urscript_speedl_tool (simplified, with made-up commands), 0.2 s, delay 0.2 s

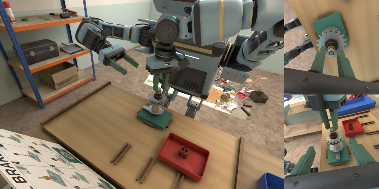R -31 276 562, 81 34 -48, -51 -1 -86, 74. L 87 313 488, 0 100 1, -92 1 -40, 25. Base. Camera 495, 4 59 81, 100 -6 0

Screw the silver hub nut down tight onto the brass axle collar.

right: speedl(in_tool([0.000, 0.000, 0.000, 0.00, 0.00, 0.00]), a=5)
right: rq_move(85)
left: speedl(in_tool([0.000, 0.000, 0.000, 0.00, 0.00, 0.00]), a=5)
left: rq_move(255)
set_base([0.000, 0.000, 0.00])
